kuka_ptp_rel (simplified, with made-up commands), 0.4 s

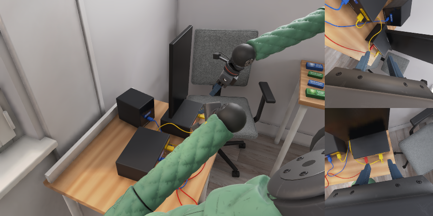R joints 95 61 -115 128 58 -54 51, 659 -234 974, 38 20 -90, 45 -90 -1, 49. L joints 39 30 -71 140 6 -96 -35, 540 -36 985, 71 -24 -67, 59 -33 74, 50. Torso joints 762. Base. Camera 89 499 1596, 62 -47 -63, -61 -79 -1

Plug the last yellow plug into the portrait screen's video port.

END
